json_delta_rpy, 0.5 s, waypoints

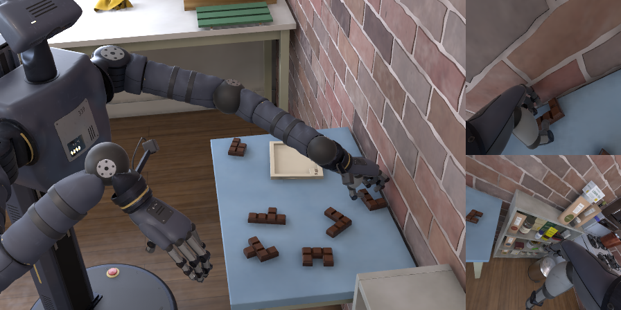R 555 -266 270, 0 0 -100, 100 0 0, 96, tips 15 -12 123, 21 106 124, 4 106 125, -13 107 122, -28 104 102. L 781 322 26, 14 12 -98, -73 -65 -19, 17, tips 17 -25 106, 17 -69 107, 6 -44 74, -10 -40 66, -22 -39 60. Camera 974 -846 1022, -37 71 -60, 90 43 -4

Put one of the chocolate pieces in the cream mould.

{"right": {"position": {"x": 0.2, "y": -0.1, "z": -0.1}}, "left": {"position": {"x": 0.0, "y": -0.1, "z": -26.3}, "rotation": {"roll": 0.0, "pitch": 0.0, "yaw": 0.5}, "thumb": {"thumb_x": 0.0, "thumb_y": 0.1, "thumb_z": 0.0}, "index": {"index_x": 0.2, "index_y": 0.2, "index_z": -0.2}, "middle": {"middle_x": 0.0, "middle_y": -0.4, "middle_z": 0.5}, "ring": {"ring_x": -0.1, "ring_y": -0.6, "ring_z": -0.3}, "little": {"little_x": 0.2, "little_y": -0.1, "little_z": 0.0}}}
